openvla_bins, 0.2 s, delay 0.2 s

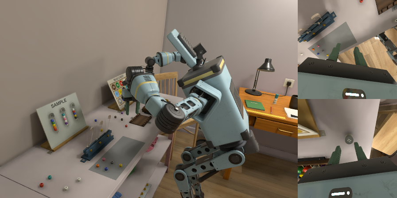R -10 -114 1843, -9 92 38, 25 -35 90, 42. L -86 67 1130, -9 92 38, 92 -7 40, 42. Base. Camera 677, 8 -92 -38

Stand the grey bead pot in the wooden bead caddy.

128 128 128 128 128 128 98 128 128 128 128 128 128 98 128 128 128
